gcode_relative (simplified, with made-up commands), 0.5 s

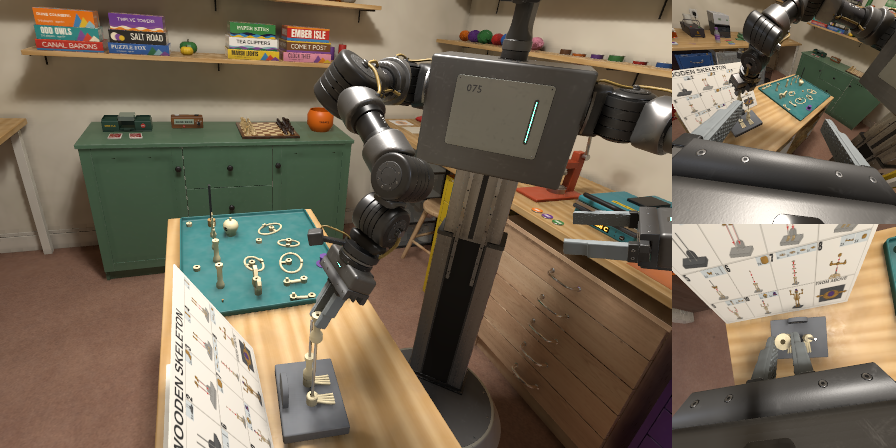R 662 -170 246, 34 -31 -89, -68 -74 0, 19. L 526 183 467, -13 -95 -28, -99 13 0, 110. Base. Camera 1179 77 726, -81 -36 -45, -44 89 8

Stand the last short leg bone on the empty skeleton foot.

T1 G91 G1 X-0.2 Y0.1 Z-28.0 A0.0 B0.0 C0.0 S9.7
